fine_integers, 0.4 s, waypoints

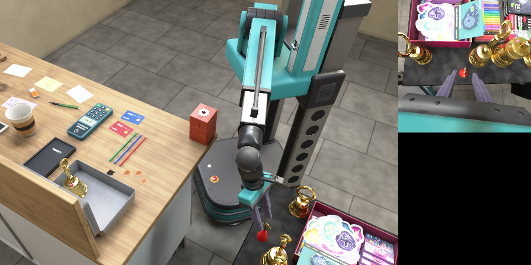R 259 640 101, -22 30 -93, 81 59 0, 46. Camera 658 1141 1144, -21 -66 -73, -96 27 3
25864,64026,10093,-12652,-24849,-2437,4606

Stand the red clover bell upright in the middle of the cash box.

25011,65196,7603,-12646,-24847,-2473,4606
